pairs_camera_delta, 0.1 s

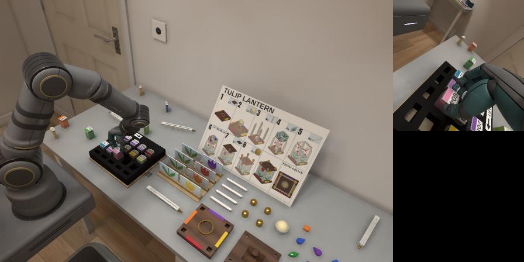R -298 63 1033, -12 81 57, -78 -43 45, 30, tips 13 16 105, 18 58 106, 3 59 106. Base. Camera 1627, 5 -76 -65

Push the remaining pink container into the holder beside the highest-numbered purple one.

position x=+14 y=+7 z=-12 rotation rx=+5.2 ry=+2.7 rz=-2.8 grip=+13 thumb thumb_x=+0 thumb_y=-5 thumb_z=+0 index index_x=+0 index_y=+9 index_z=-1 middle middle_x=+0 middle_y=+8 middle_z=-1
